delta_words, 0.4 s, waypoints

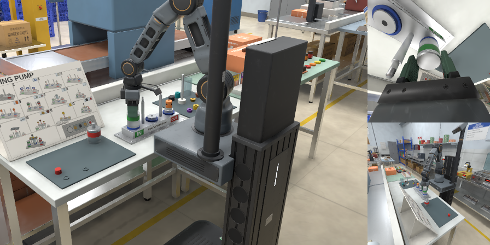R -182 624 1420, -1 100 0, 6 0 -100, 52. Base. Camera 730, 2 43 90, 100 -4 0

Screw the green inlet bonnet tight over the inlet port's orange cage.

R away 1 cw 1 open 15 B500500500
